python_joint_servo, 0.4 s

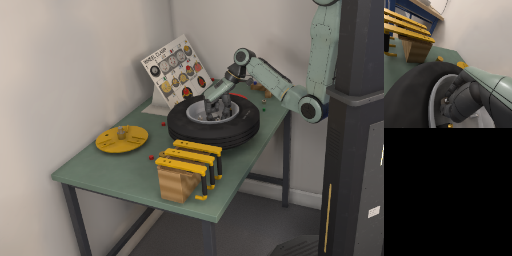R joints -17 -1 115 31 -92 -51, 432 227 850, 0 0 -100, 25 97 0, 9, tips 20 36 148, 21 75 150, 9 54 83, -14 51 75. Torso joints 669. Base. Camera -956 907 1647, 82 -33 -47, -42 -91 -8
arm.servo_j([-0.293, -0.023, 2.011, 0.545, -1.609, -0.898])
arm.gripper.move(0.009)
arm.move_thumb(0.020, 0.036, 0.148)
arm.move_index(0.021, 0.075, 0.150)
arm.move_middle(0.009, 0.054, 0.083)
arm.move_ring(-0.014, 0.051, 0.075)
torso.move(0.669)
base.move(0.000, 0.000, 0.000)

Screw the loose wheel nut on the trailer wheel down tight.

arm.gripper.move(0.001)
arm.move_thumb(0.003, 0.043, 0.149)
arm.move_index(0.037, 0.069, 0.150)
arm.move_middle(0.008, 0.054, 0.082)
arm.move_ring(-0.014, 0.051, 0.074)
